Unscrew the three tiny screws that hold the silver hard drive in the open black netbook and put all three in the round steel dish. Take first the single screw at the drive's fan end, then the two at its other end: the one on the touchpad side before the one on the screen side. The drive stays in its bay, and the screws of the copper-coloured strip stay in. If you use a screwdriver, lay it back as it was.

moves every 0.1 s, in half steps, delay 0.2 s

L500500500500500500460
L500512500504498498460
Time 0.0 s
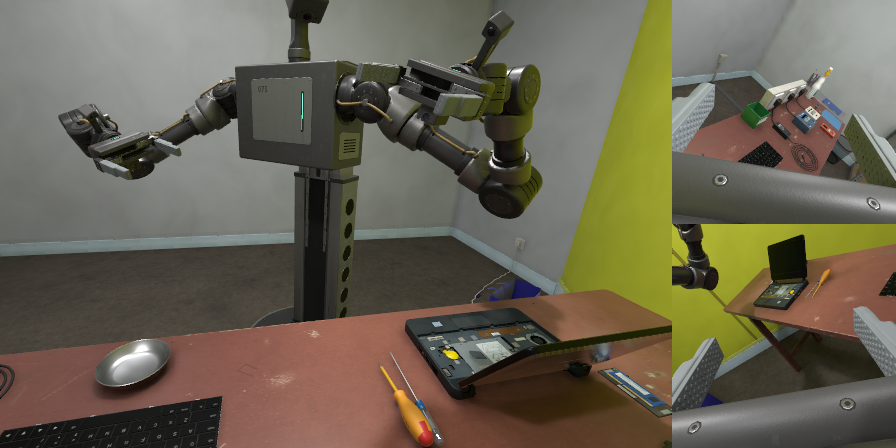C519 R406526412589517459455532416110e336538498 L518491345429507430432468566110e598532419

L503530499512494495460
L505552499519488490460
L505568499526484487460
L505578499529482486500
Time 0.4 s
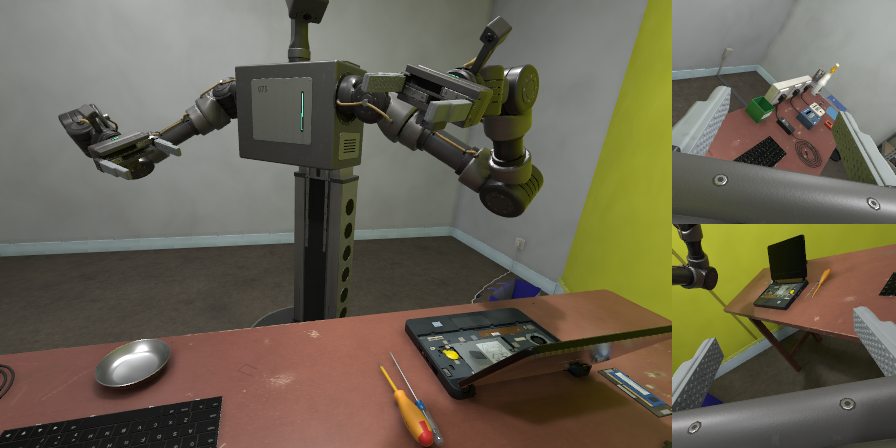C519 R406527412589517459455532416110e336538498 L519495344431512429430466562079e598532419

L507582499531482486500
L507582499530482485500
L507582499530482485500
L509582500531482486500
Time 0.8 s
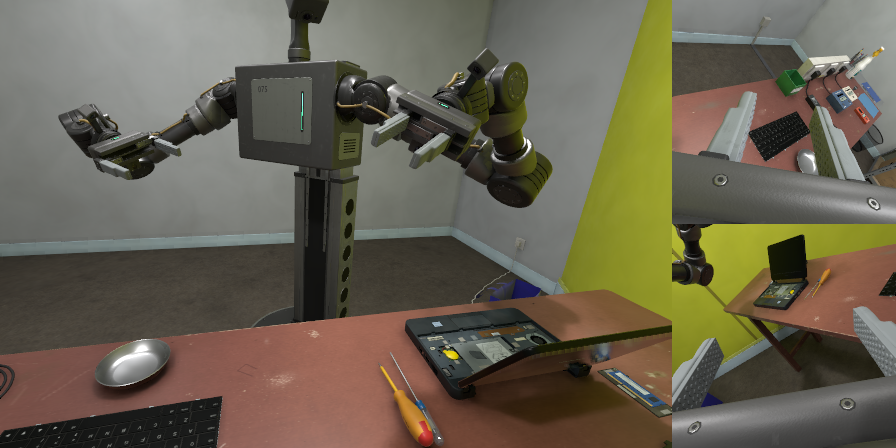C519 R406526412589517459455532416110e336538498 L520510344442533426420463546046e602526419

L509580500531482486500
L508580502532482484500
L508580502532482484500
L508580502531482486500
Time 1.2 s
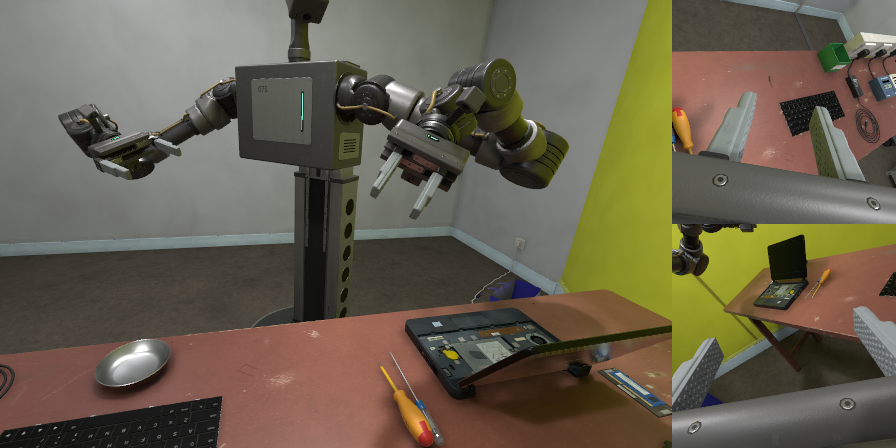C519 R406526412589517459455532416110e336538498 L521527344456554428411464528046e604515415

L508580502531482486500
L509580505530482485500e466342439
L511578504530482483500e441344430
L508580507531482486500
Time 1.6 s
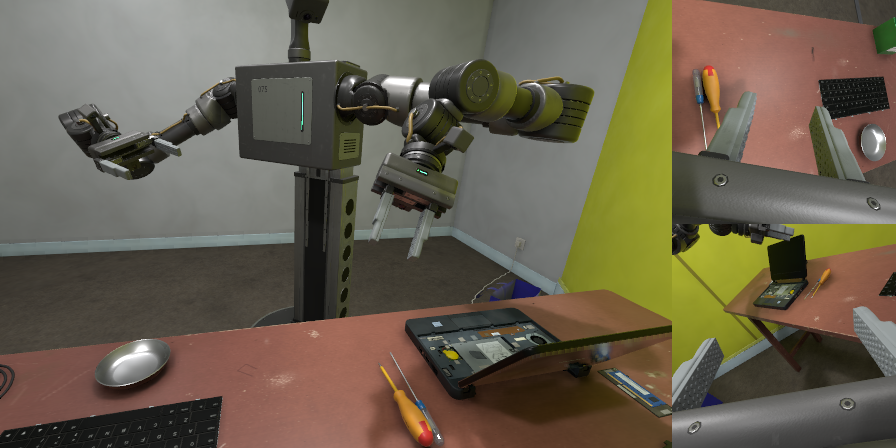C519 R406526412589517459455532416110e336538498 L523543344471572437405469509046e603493406

L506578506531482486500
L508578507531484486500
L508576507531484486500
L508574507531482486500
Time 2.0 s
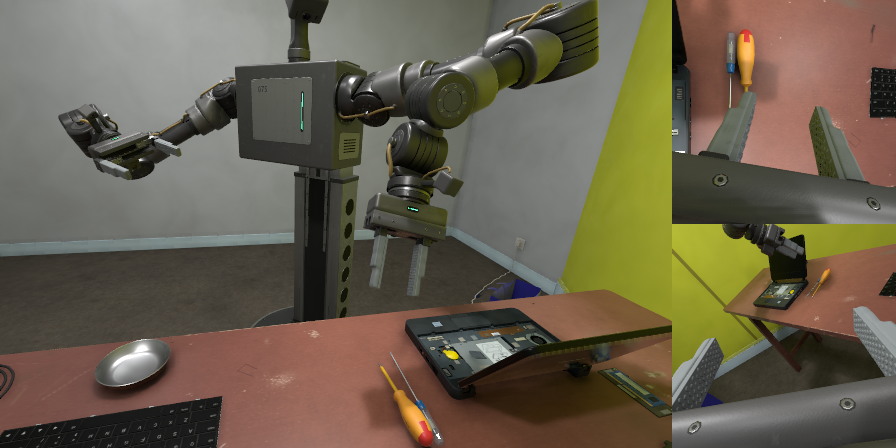C519 R406527412589517459455532416110e336538498 L525559345487586451402480491046e589467391

L508574507531482486500
L506566506528484488500
L506554506522488490500
L504536505516492493500
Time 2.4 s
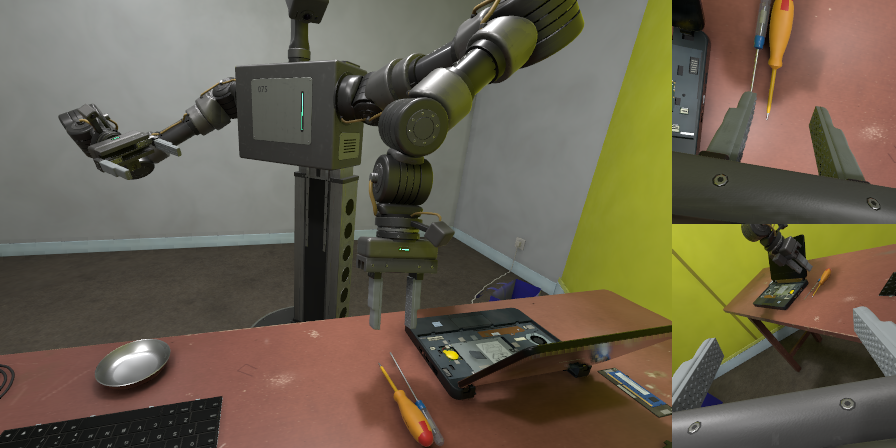C519 R406527412589517459455532416110e336538498 L526575347501595470403494476046e570463378

L501516503506496497500
hold
hold
hold
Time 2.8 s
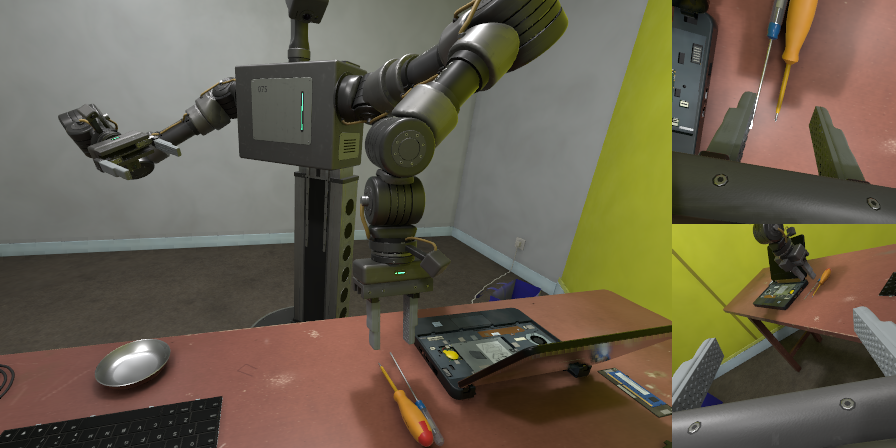C519 R406527412589517459455532416110e336538498 L527581347507598479404500471046e561466373

hold
R500504500 L500498500
R499512502e500512500 Le509506505
R499520502e500522500 L502498501e509510508
R500526500e498528499 Le510510510
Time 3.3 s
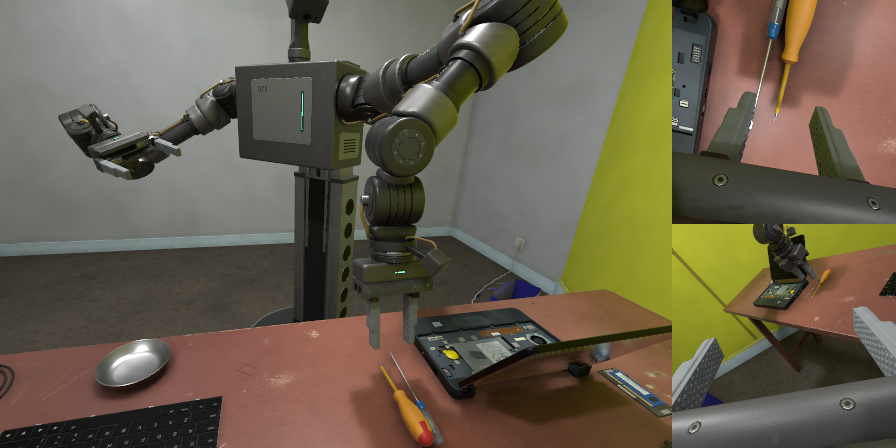C519 R406527412589517459455532416110e336539498 L527581347506597479404500471046e561466373

R500530500e498532499 Le510510510
R500536500e500538500 Le509514512
R500540500e500542500 Le511516513
R500542500e500544500 Le510516515
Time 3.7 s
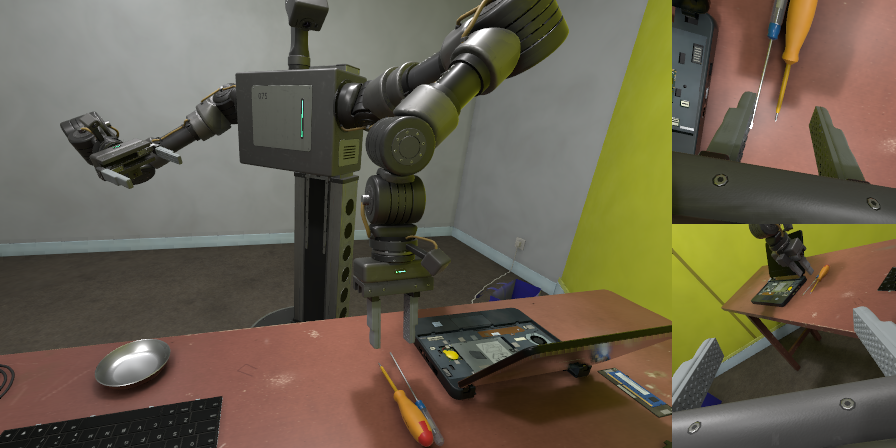C519 R406532412589517459455532416110e336544499 L527581347506597479404500471046e563468375

R500542500e500544500 Le510518515
R500540500e500542500 Le508516514
R500538500e500538500 Le506516513
R500534500e500534500 L500500500e506514510
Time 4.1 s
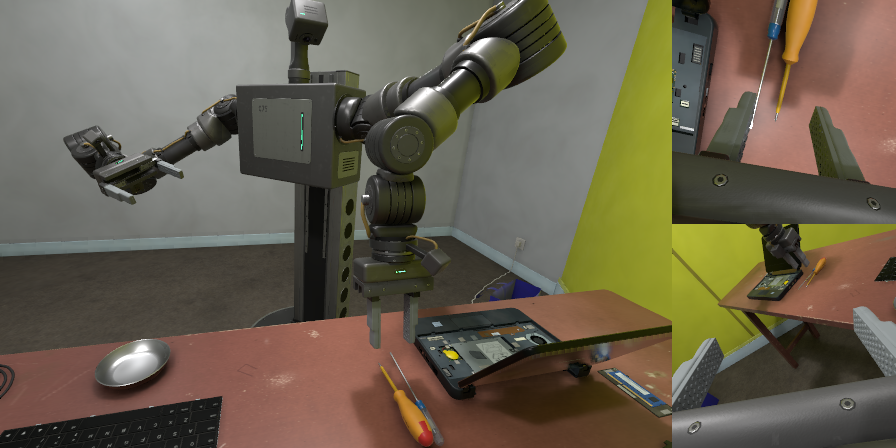C519 R406540412589517459455532416110e336552498 L527581347506597478404500471046e565471378

R500528500e500528500 Le504512509
R500520500e500520500
R500514500e499512502 L500502500
Re499506502
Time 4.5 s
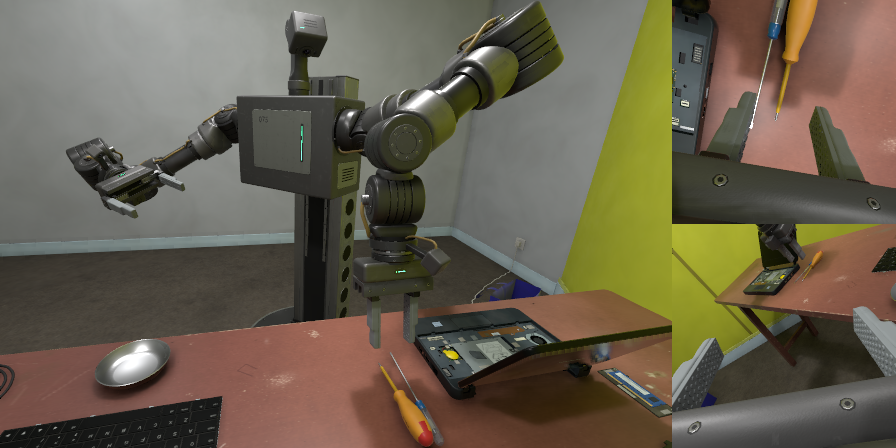C519 R406547412589517459455532416110e336559498 L527581347506597478404500471046e567474380

hold
hold
hold
L502520497500500500468
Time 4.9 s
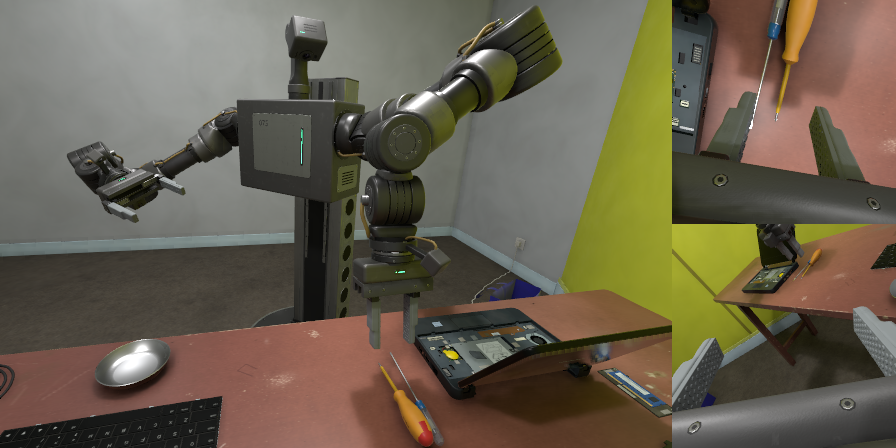C519 R406549412589517459455532416110e335561498 L527581347506597479404500471046e567475381

L502542492
R500500500 L503554490
L501552489
L502546492
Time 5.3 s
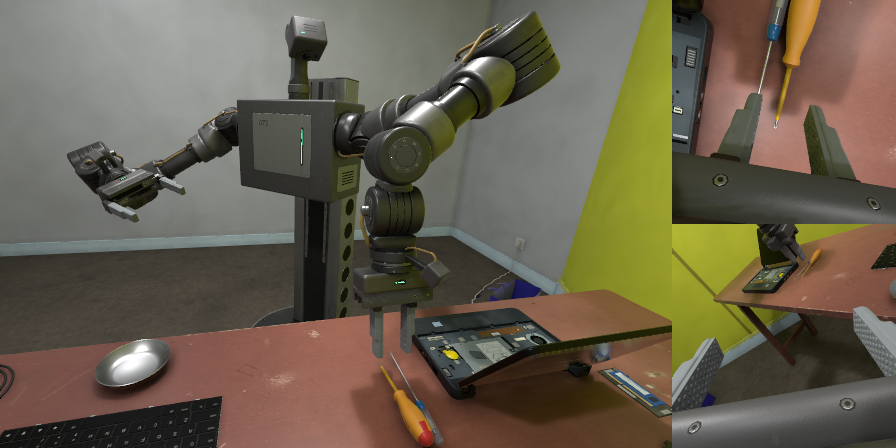C519 R406549412589517459455532416110e335561498 L527586346506598479404500471030e566477379

L501536494
L500522496
L501508498
hold
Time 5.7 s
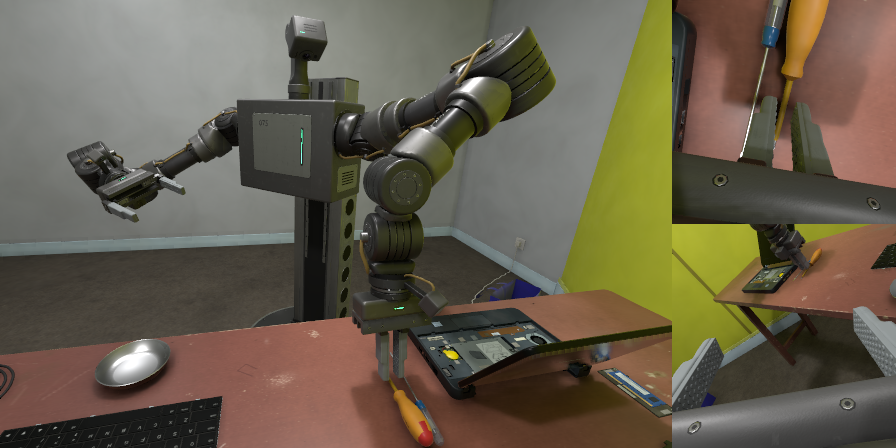C519 R406549412589517459455532416110e335561498 L528595344507597479404500471014e563482376

hold
hold
L500502500
L500506496
L501510494
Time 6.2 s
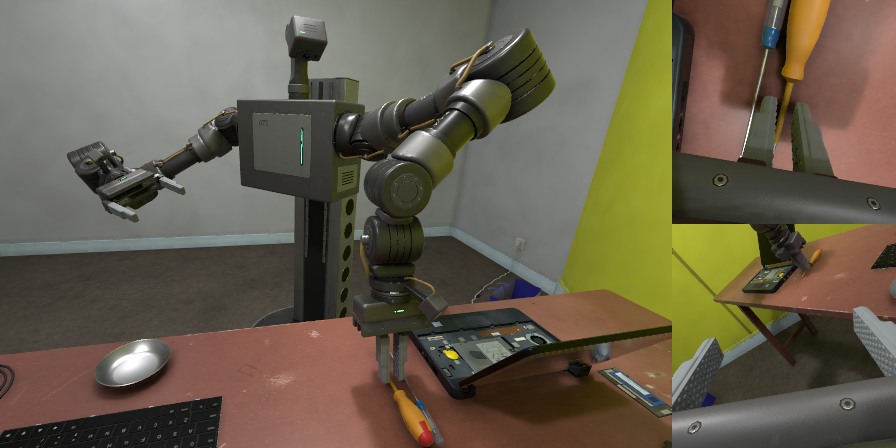C519 R406549412589517459455532416110e335561498 L528595344506597479404500471014e563483376

L500510496
L501508498
L502506501
L502506501
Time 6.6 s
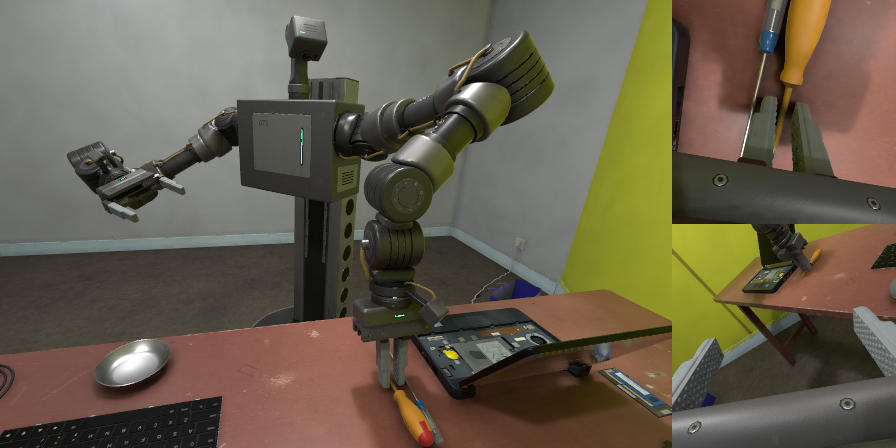C519 R406549412589517459455532416110e335561498 L528597344506597479404500471014e563484375

hold
L500504500
L500500500
hold
hold
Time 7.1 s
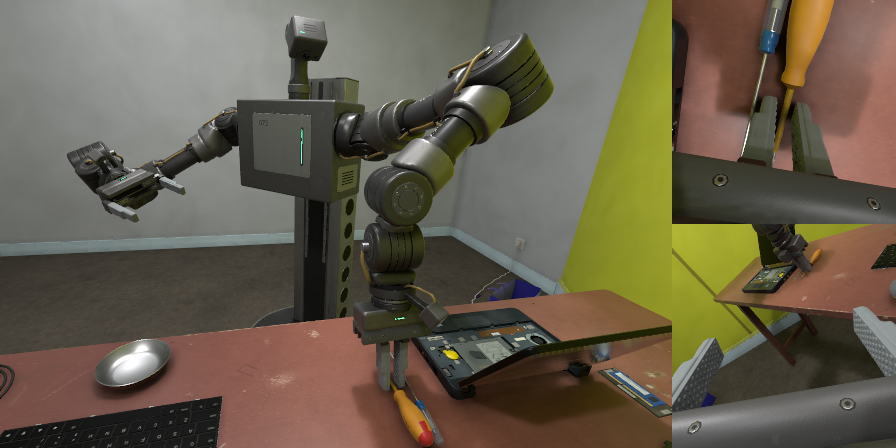C519 R406549412589517459455532416110e335561498 L528598344506597479404500471014e563485375

hold
hold
hold
L500500500500500500486
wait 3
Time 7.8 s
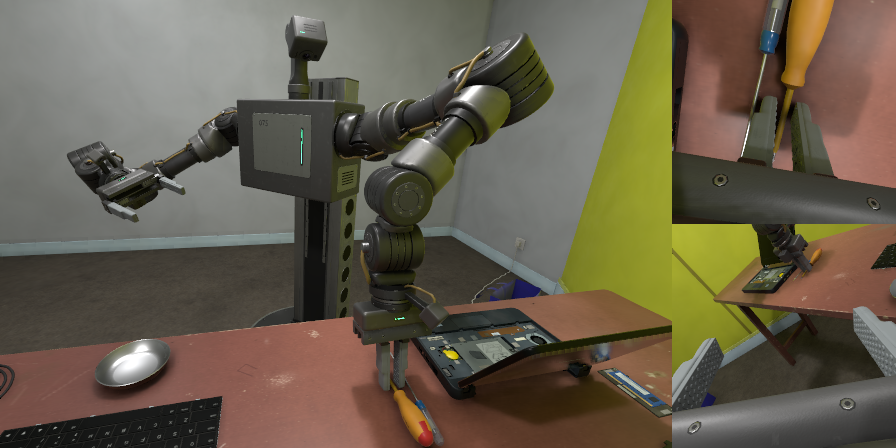C519 R406549412589517459455532416110e335561498 L528598344506597479404500471014e563485375

hold
hold
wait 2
R500500500500500500460 L499474502
R500500500500500500460 L497446501499502502500
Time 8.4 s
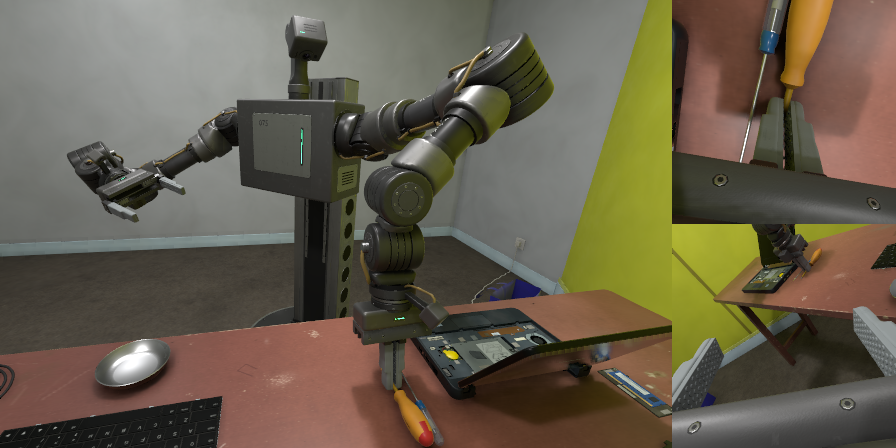C519 R406549412589517459455532416110e335561498 L528598344506597479404500471004e563485375

R499498502500500500460 L487420502500510509500
R501498503500500500460 L477412503497518517500
R502500501500500500460 L469416505496524523500
R501500498500500500470 L467424506496526528500
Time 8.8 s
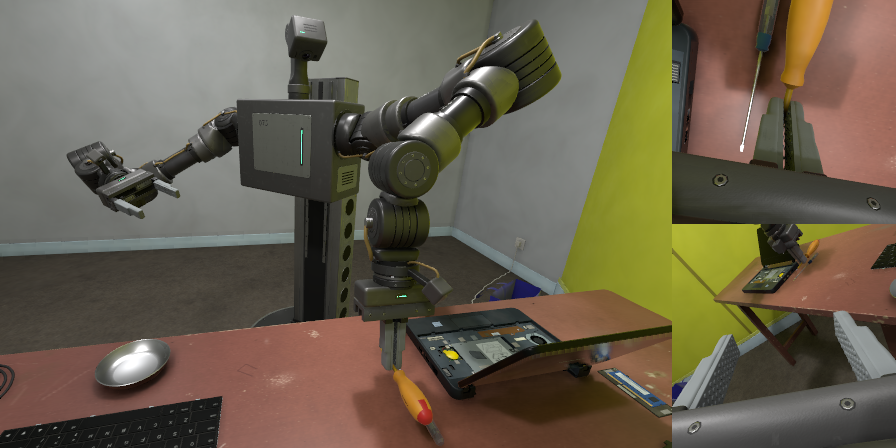C519 R405549412589517459455532416073e335561498 L526586344502598478403496475004e566480378

R500500500 L464426507496526528500
R500500500506502497500 L462428506495528529500
R499500502540508482500 L456436509495528529500
R502500497573514468500 L446448513495528529500
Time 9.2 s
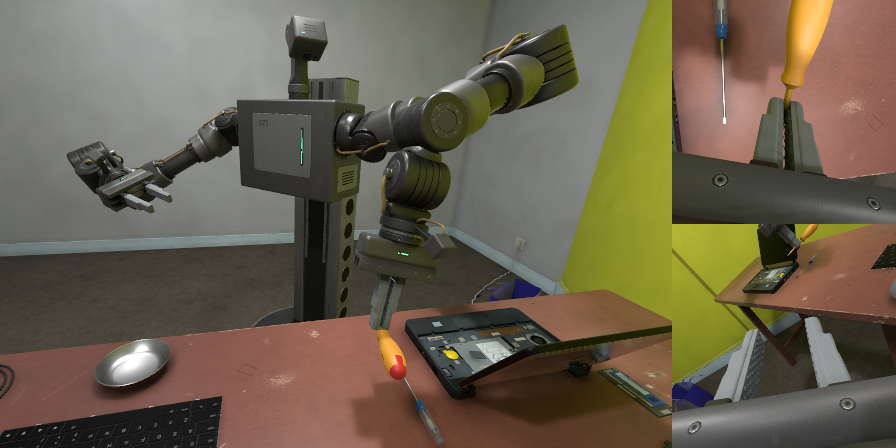C519 R406549412590517459455532416036e335561498 L520570345480595477403477493004e580477388

R518496480566518473500 L434462515496526528500
R535490463536518489500 L426474517496528528500
R553486443519520499500 L422480520496528528500
R565484431517522503500 L421480522495528529500
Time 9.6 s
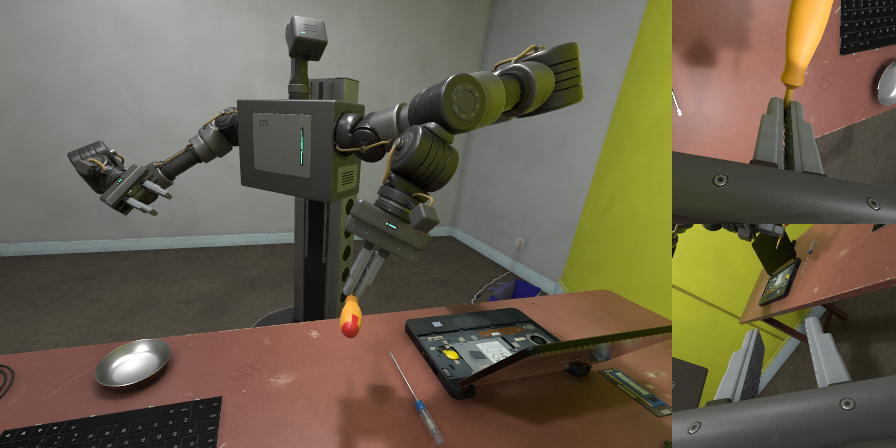C519 R408548410588518457457567440036e337562497 L508561348457588480410459512004e588481394

R570482425519524504500 L421480522495526529500e495522488
R571480423519526504500 L419478521495526529500e491520483
R572480422519528504500 L421478522495528529500
R572480422519528504500 L420476523495528529500
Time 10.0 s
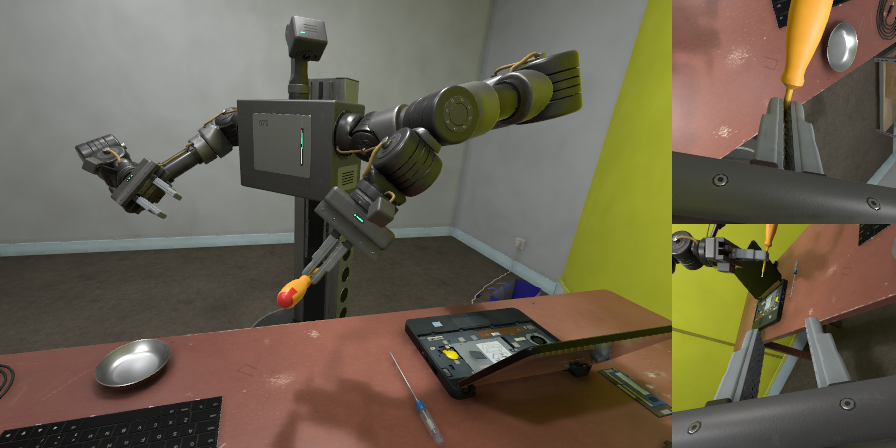C519 R421545396581526447448573456036e343562482 L492557352438577487423443530004e588484392

R572482422519526504500 L420478523495528529500
R571482423519526504500 L423478523495526529500
R570482425519526504500 L424478521495526529500
R568482428519526504500 L425478522496526528500
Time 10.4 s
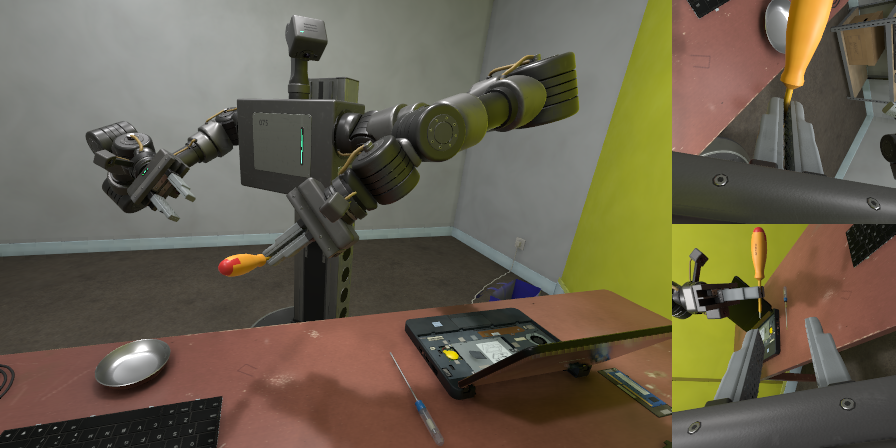C519 R435541380570535437440577476036e354555463 L476552357423563499443432545004e583486388

R559486437516522504500 L435482521498524524500
R547490451512518502500e560460447 L449486517498518520500
R526494471e537478471 L471492511498510512500
R510496490502504501500e516492488 L489496503
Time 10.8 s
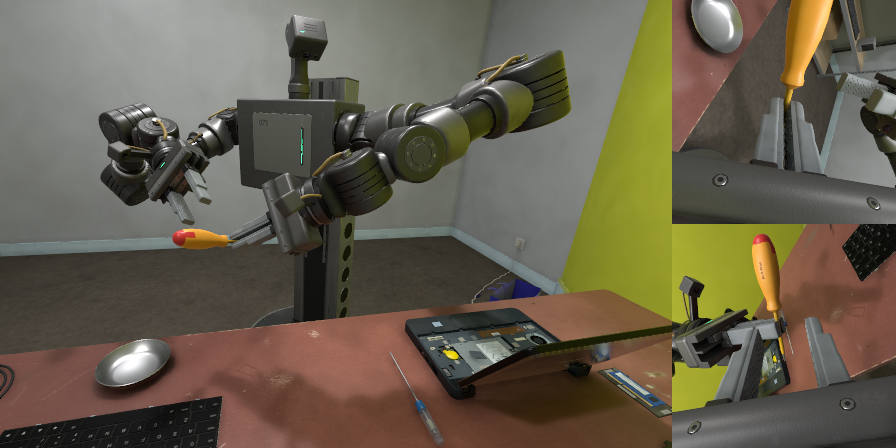C519 R448538366558544432437577496036e367545446 L462548361414549512464425555004e576487381

Re504498498
hold
hold
R512510484
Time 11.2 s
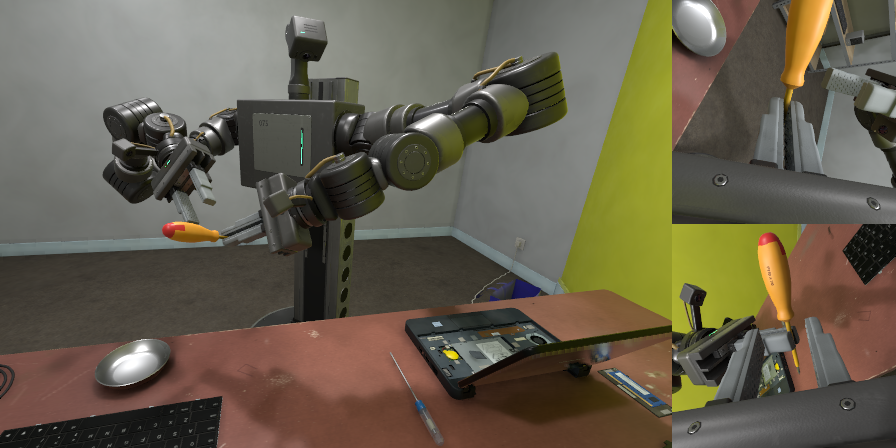C519 R450538364556546431436577499036e372542443 L460547362412546513469424557004e574488380

R525520468500502500500
R533528459
R532526461
R526522466
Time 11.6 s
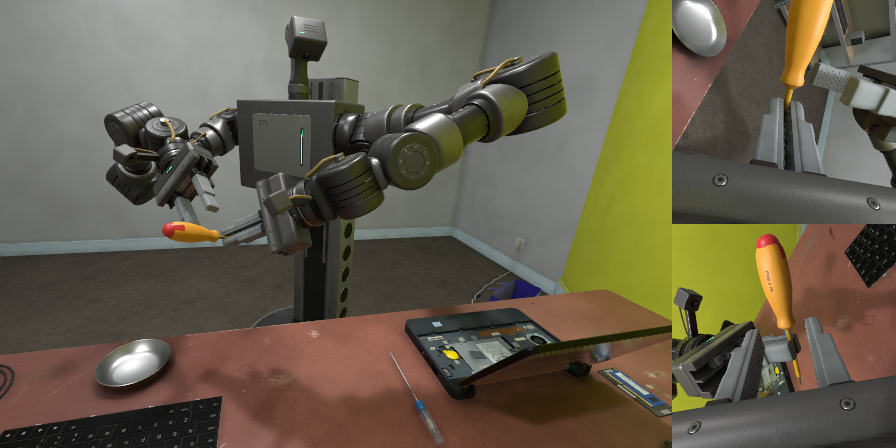C519 R453540360556546431436577500036e375543442 L460547362412546513469424557004e574488380

R521516475
R511510485
hold
hold
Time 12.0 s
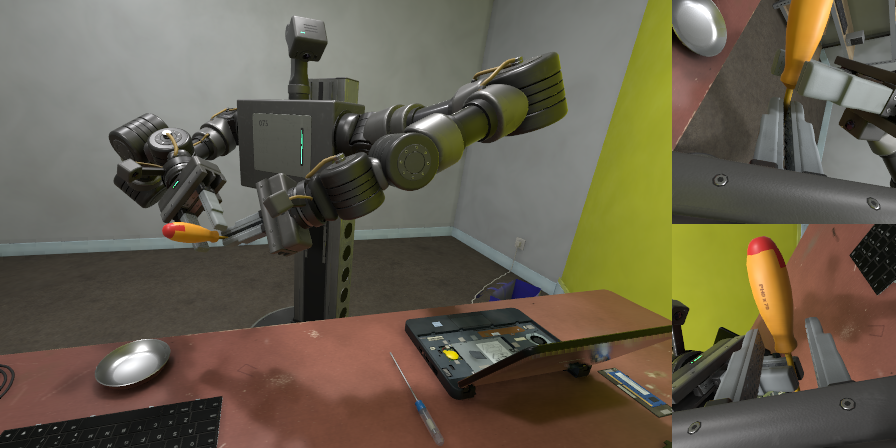C519 R458545353555546431436577500036e381544440 L460547362412546513469424557004e574488380

hold
hold
R500498500500500500464
hold
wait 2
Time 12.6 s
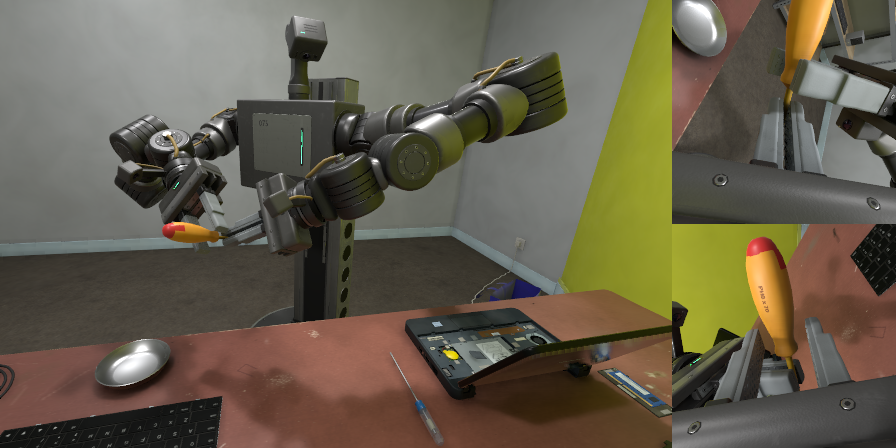C519 R458545353555546430436577500036e381544439 L460547362412546513469424557004e574488380

hold
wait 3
L499500502500500500536
hold
hold
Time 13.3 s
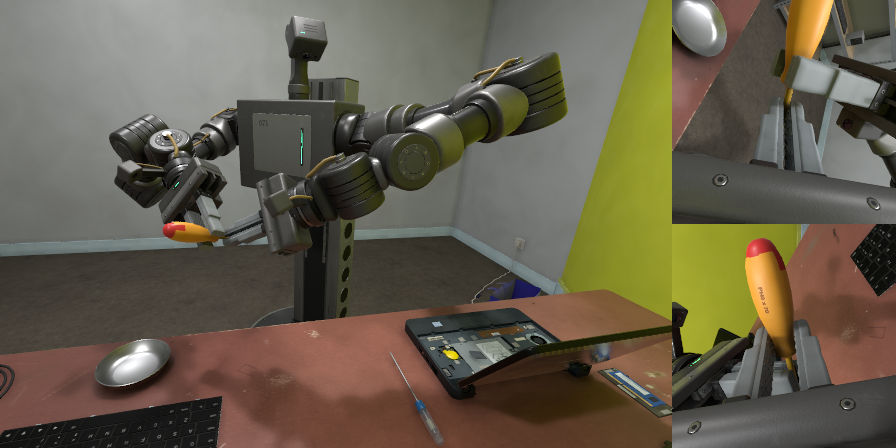C519 R458545353555546430436577500019e381543439 L460547362412546513469424557004e574488380

hold
hold
hold
L510494499
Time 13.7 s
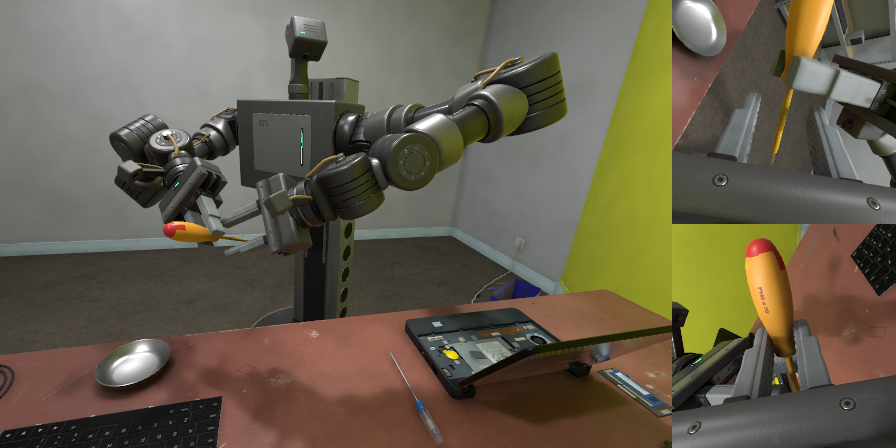C519 R458545353555546430436577500019e381543439 L460547362412546513469424557040e574488380

L530484496
R502500501488490514500 L551470492
R502500501467474541500 L566460489497500498500
R499498502452460560500 L560456488491498492500
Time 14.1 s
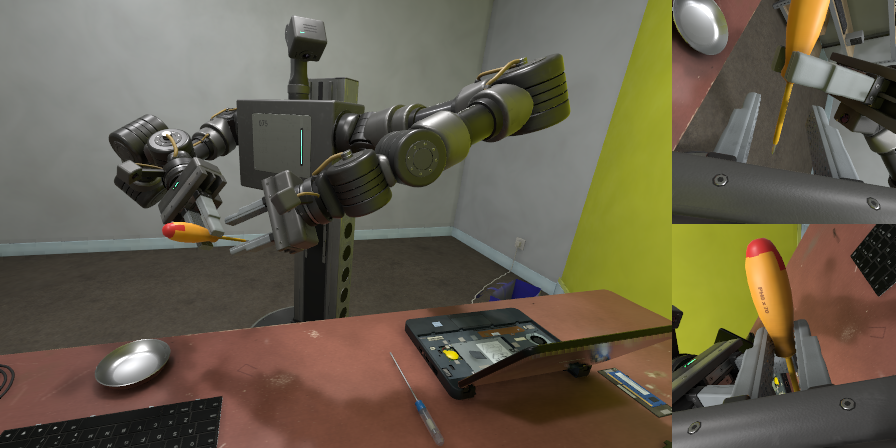C519 R458545353555546431436577499019e381543439 L464545361412546513469424557040e576488381

R499498502445454568500 L538454490483496486500
R497500501443454569500 L518454489477494480500
R497500501443454569500 L509456489475494479500
R497500501444454570500 L506462490476494482500
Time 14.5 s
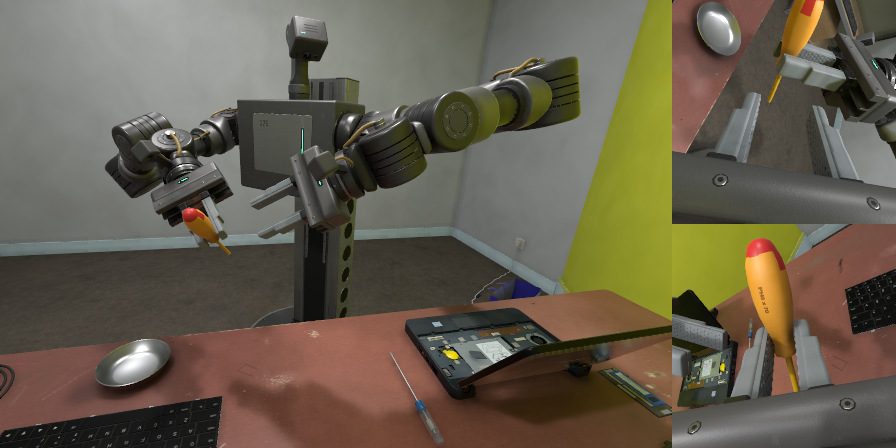C519 R459544353555546431417538459019e377537439 L474537359415552508463431562040e585487389

R502498501444454570500 L505468491479494484500
R500500500444454570500e488462498 L505478496486496488500
R499500502444454570500 L501488498494498494500
R499500502455464555500
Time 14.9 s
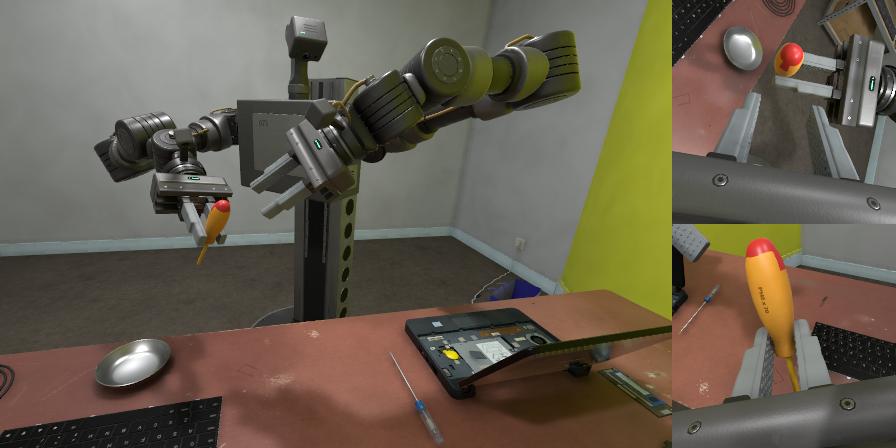C519 R459545353555546430431478431019e372528438 L475529357422562495453446570040e585478392

R500500500475480527500 L500500500
R500500500493494508500
hold
hold
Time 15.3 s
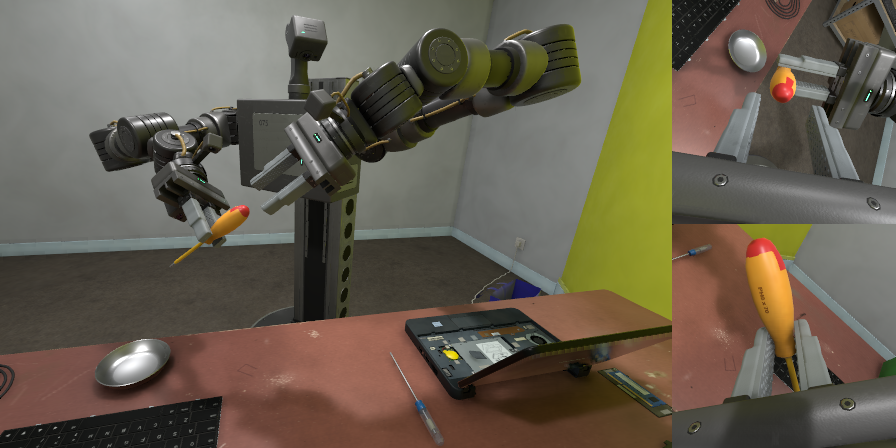C519 R459545353556545430459442429019e370523438 L475529357423563494452448570040e584476393

hold
hold
L479516497500500500497
L460532493502502501497
L447544493
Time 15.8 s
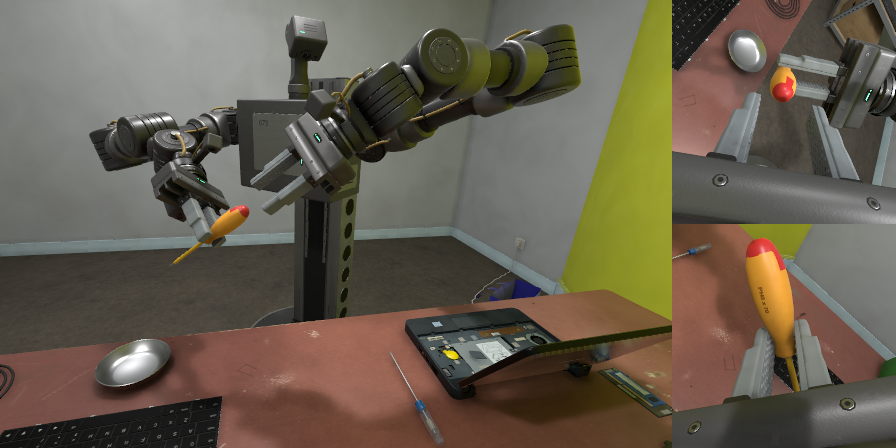C519 R458545353555546430459443429019e370523438 L475529357423563494452448570040e584476393

R498500499 L447542495
L455536498
L466526499
L479514500
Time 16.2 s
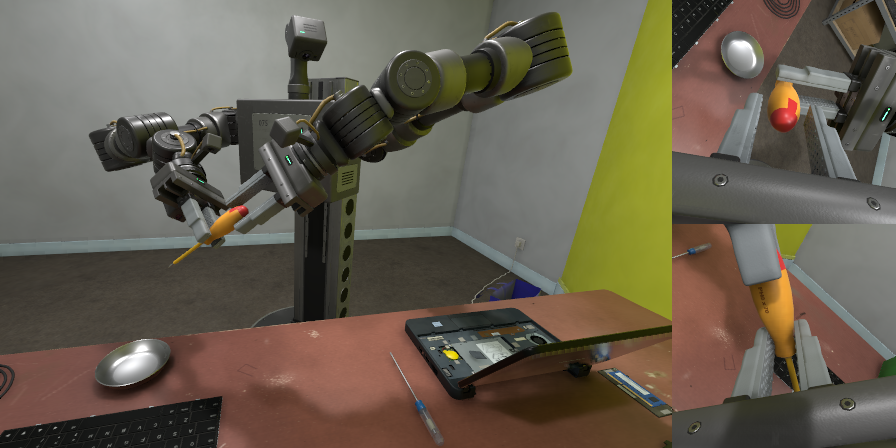C519 R458545353555546430459443429019e370523438 L465537355422563496453447570037e575475386

hold
hold
hold
hold
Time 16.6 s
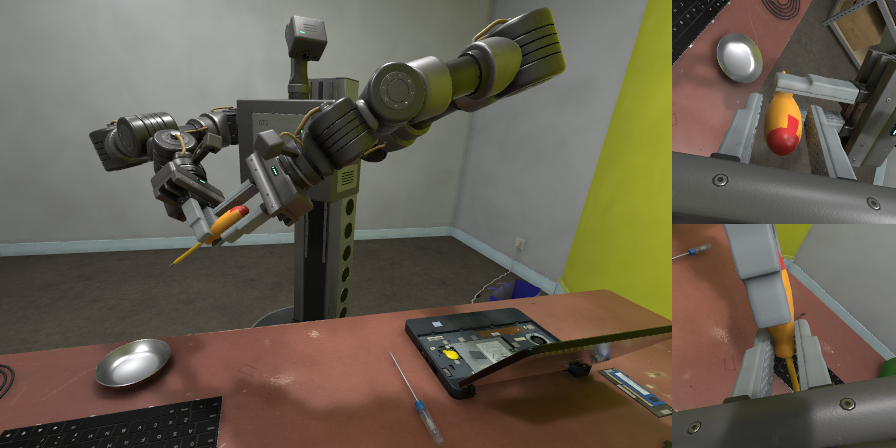C519 R458545353555546430459443429019e370523438 L461540355422563495453447570037e570474383

L500500500500500500463
hold
hold
hold
hold
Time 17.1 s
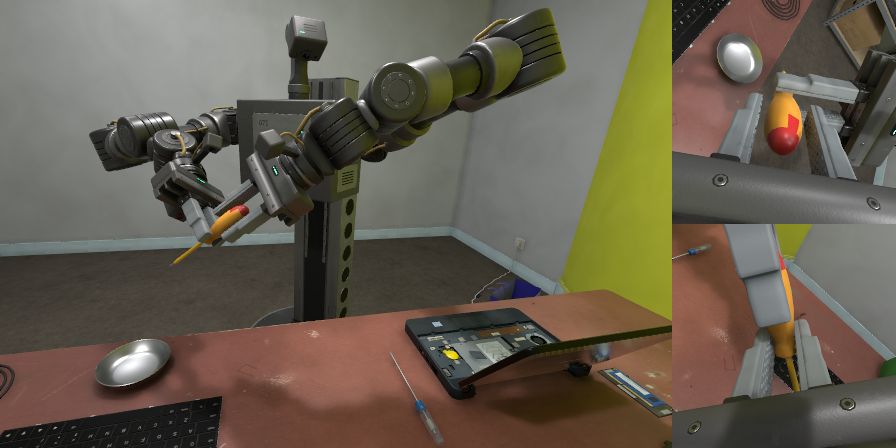C519 R458545353555546430459443429019e370523438 L461540355422563495453447570035e571474383

hold
hold
hold
R500500500500500500518
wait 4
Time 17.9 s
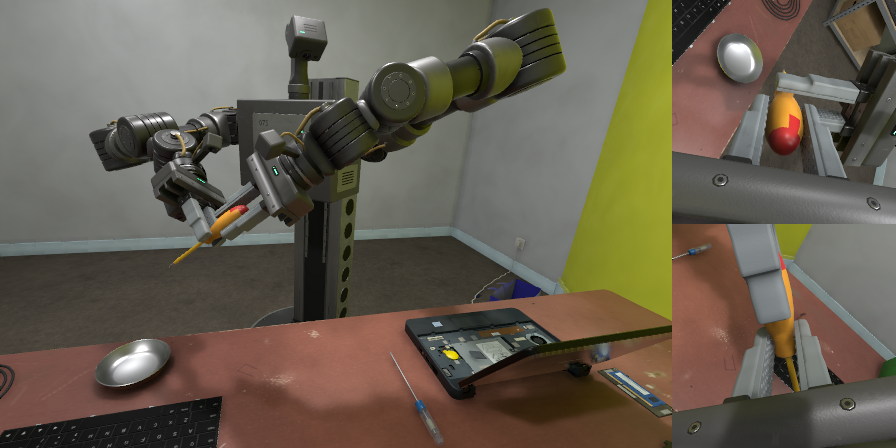C519 R458545353555546430459443429022e370523438 L461540355422563495453447570027e571474383

hold
R492494509
R481484526
R467472541 L515502502501498498500
R458464554 L541504505502494492500
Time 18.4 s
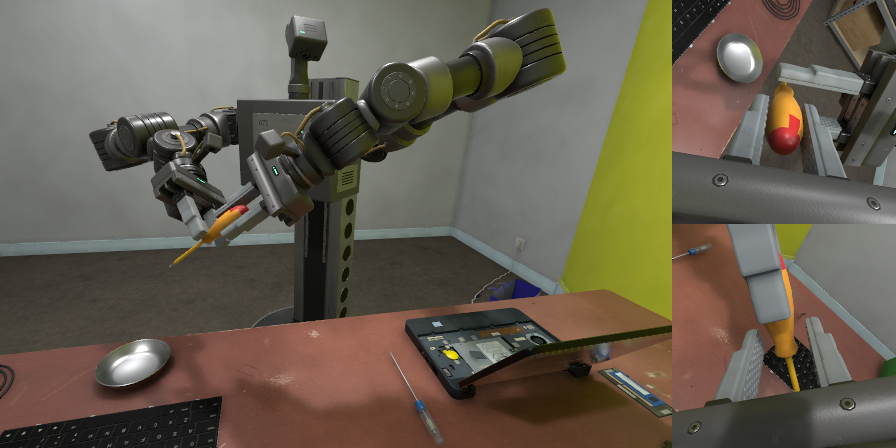C519 R458544353555546430459443429037e370523439 L462540355422563495453447570027e571474383

R452460560 L571506508505490487500
R451456562 L596508509508486482500
R453460558 L611510511510484478500
R460466551 L616512511509484475500
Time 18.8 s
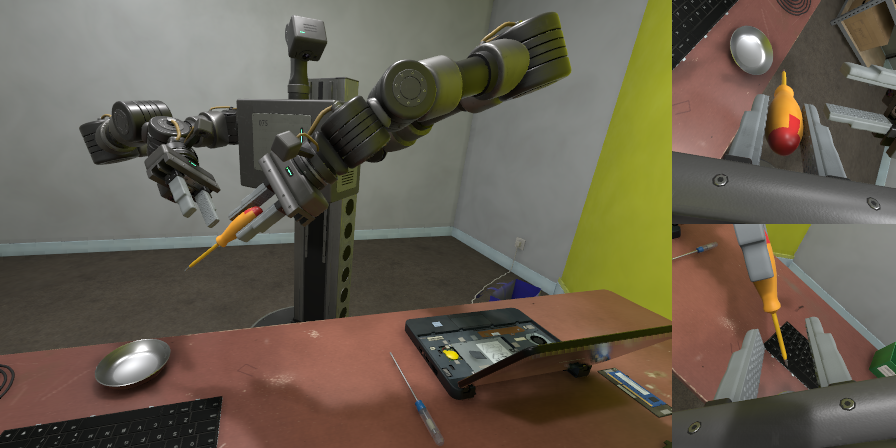C519 R450538363555546430458443430037e360519444 L469541356425566493448448567027e576475386

R473478535 L618512512509484475500
R488490516 L620512511511484476500
R498498503 L620512511511484476500
L621512509509484475500e545544537
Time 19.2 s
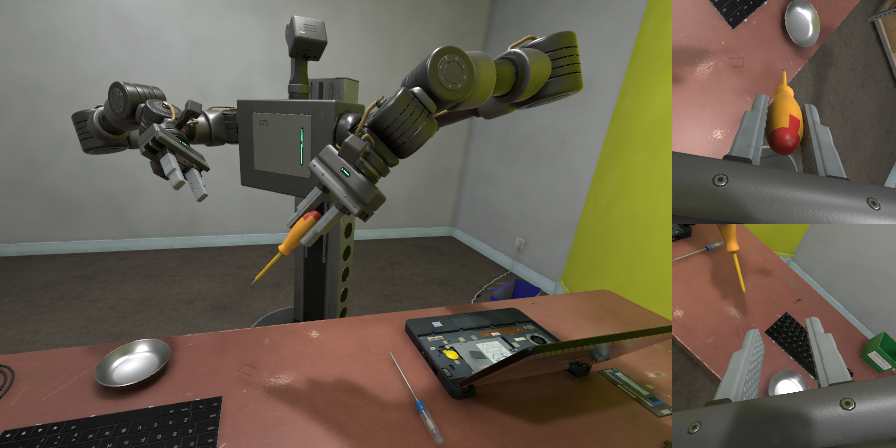C519 R442531373555546430458443430037e350515450 L492543358437577490433453558027e589478397

L620512511509484475500
L619510513510484474500e533542528
L621510514510482474500e524510534
L622510512510482474500e521460551
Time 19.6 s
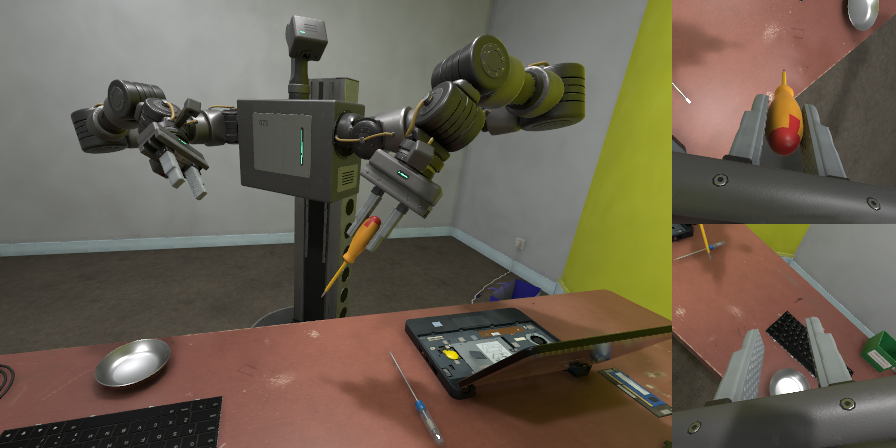C519 R442531374555546430459443429037e350514451 L516545360450586489421460547027e600488405

L624510513509482475500e513420565
R499498502 L626508514509482475500e504406566
L623508515509482475500e492408558
L621508514511484476500e490428542
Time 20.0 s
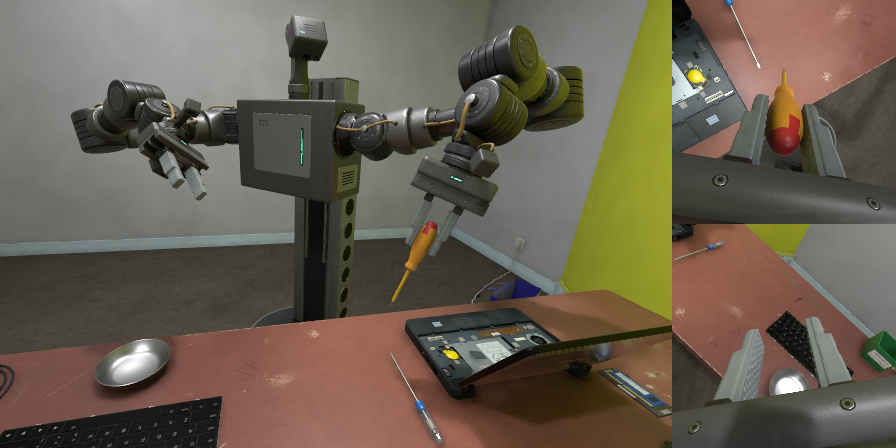C519 R442531374555546430459443429037e350514451 L539547362467594491411471534027e604484414

L622508512511484476500e489448531
L620508511508484477500
L614516510508484477500
L605528505508484477500
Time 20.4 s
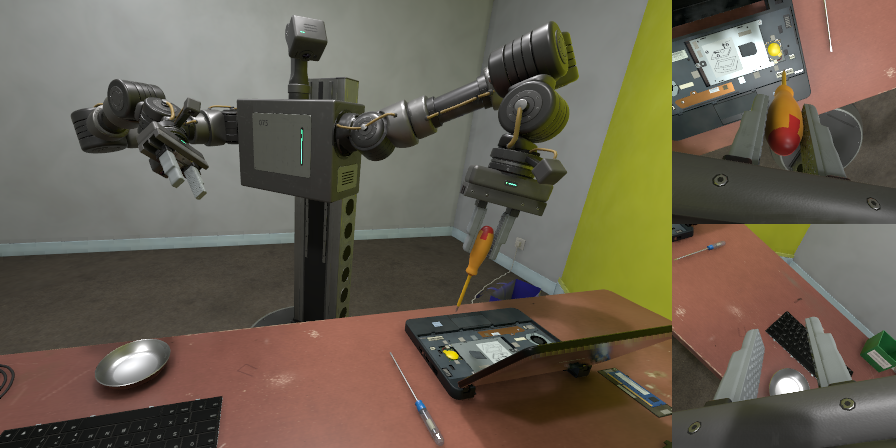C519 R442531374555546430459443429037e350514451 L564549364483598495404484522027e603470423

L581544495508486482500
L543558485505492487500
L514552483501474494500
L501528489499434497500e498510483
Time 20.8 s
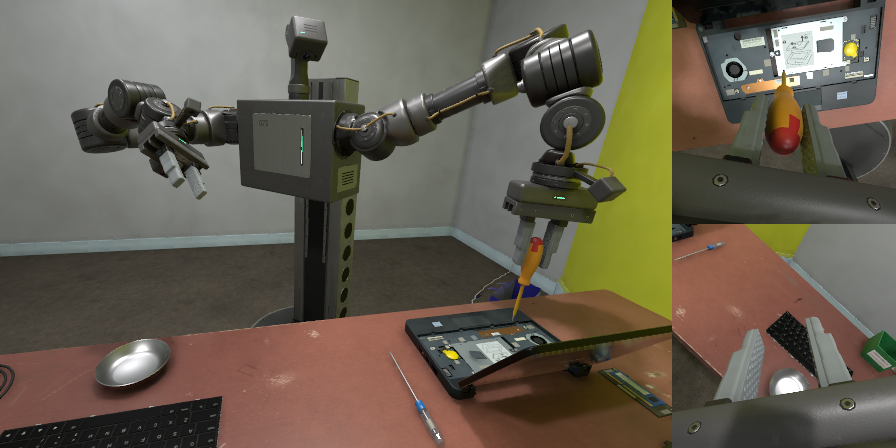C519 R442531374555546430459443429037e350514451 L585554365497600499401497511027e602467423

L499506497500402500500e499500495
L499496502500390500500
L497500501500390500500e500500500
L500500500500388500500
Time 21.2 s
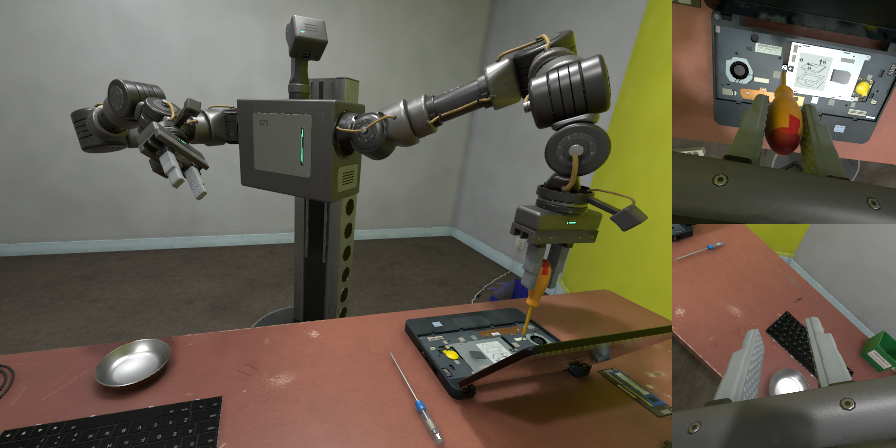C519 R442531374555546430459443429037e350514451 L587561363500600500404500472027e602470419

L500500500500390500500e500502500
L497498501500390500500e497496501
L499498502500388500500
L499498502500388500500e501504498
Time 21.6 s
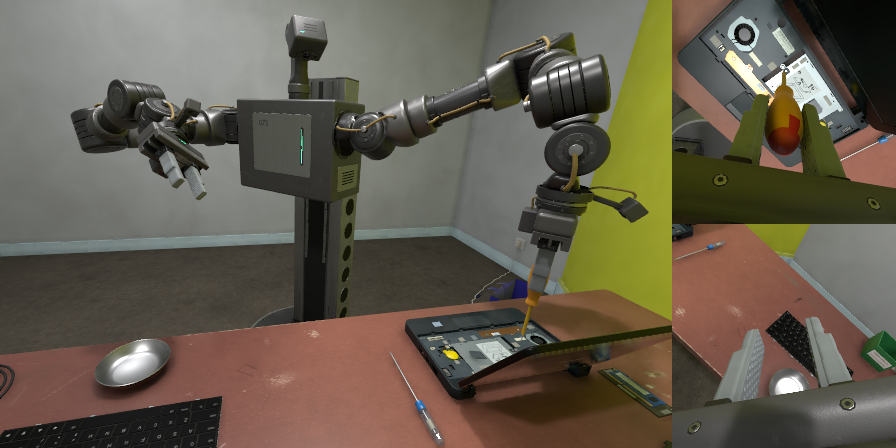C519 R442531374555546430459443429037e350514451 L587561363500600500450500413027e602472419

L500500500500388500500e498496499
L500500500500388500500
L500500500500388500500e502504501
L499500502500388500500e497496498
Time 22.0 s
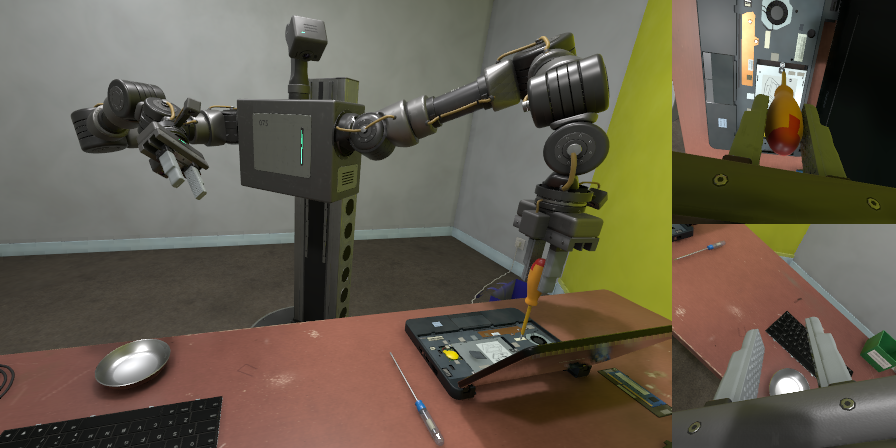C519 R442531374555546430459443429037e350514451 L587561363500600500525500403027e602471419

L500498500500388500500
L500498500500390500500e503504502
L500500500499390502500e497496501
L500500500500388500500
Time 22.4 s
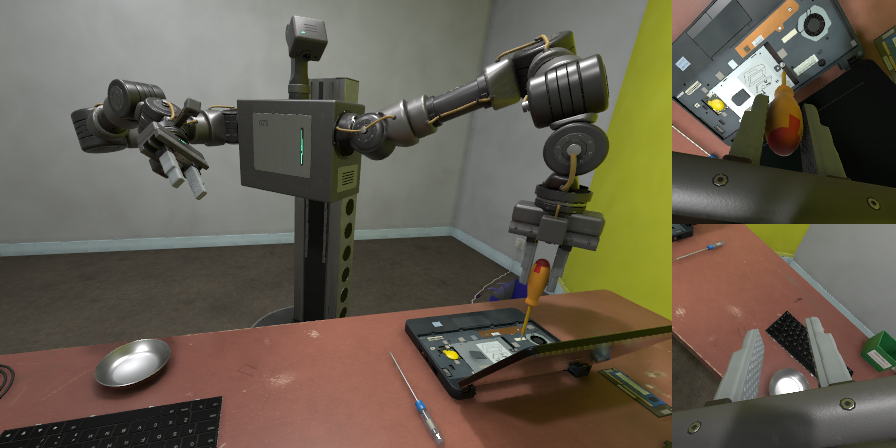C519 R442531374555546430459443429037e350514451 L587561363500600500586500449027e602471419

L499504502500412500500
L497518501500452500500
L500522500
L500514500
